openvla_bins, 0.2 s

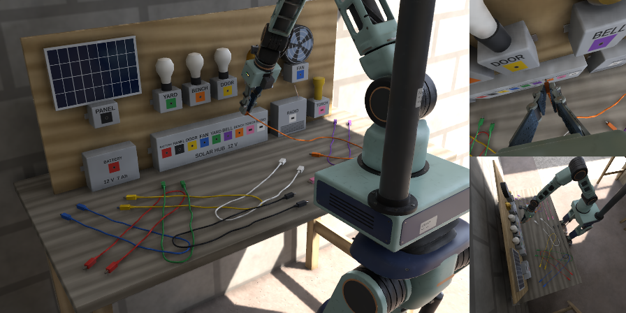R 38 -158 1547, -26 61 75, 83 -25 49, 11. Base. Camera 684, -3 -90 -43

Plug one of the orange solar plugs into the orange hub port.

129 141 135 128 128 128 0 128 128 128
